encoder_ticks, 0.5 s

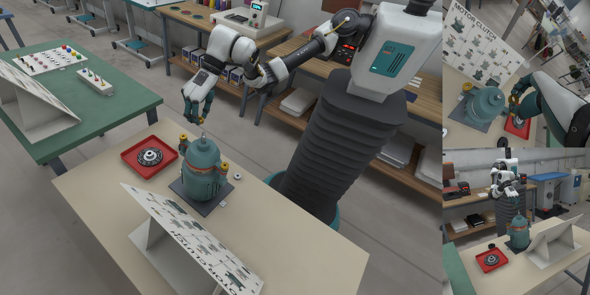R joints 40 37 94 30 -96 11, 551 -457 339, 1 0 -100, 98 -20 1, 18, tips 14 30 124, 23 64 125, 6 64 125, -10 43 56, -22 42 51. Torso joints 374. Base. Camera 1012 -171 770, -64 -28 -71, -48 87 8
2508,2471,3122,2390,956,2175,18,14,30,124,23,64,125,6,64,125,-10,43,56,-22,42,51,374,0,0,2048

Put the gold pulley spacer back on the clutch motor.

2514,2413,3113,2332,955,2166,4,15,41,121,23,59,124,6,58,123,-10,43,56,-21,41,51,374,0,0,2048
